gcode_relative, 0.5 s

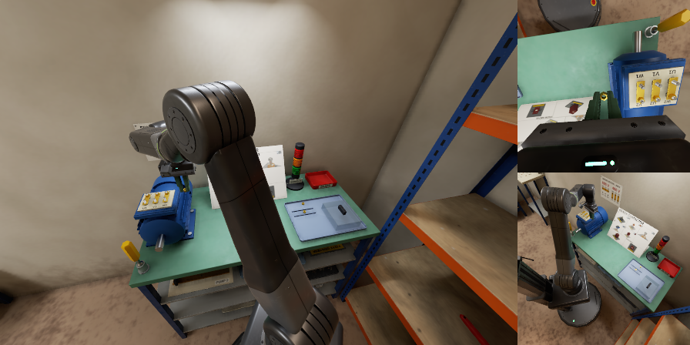R 297 496 281, 0 0 -100, -53 85 0, 12. Base. Camera -89 36 739, 75 31 -59, 38 -93 0

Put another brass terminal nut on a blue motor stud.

G91 G1 X-67.2 Y105.9 Z4.7 A0.1 B-0.1 C29.2 S0.0
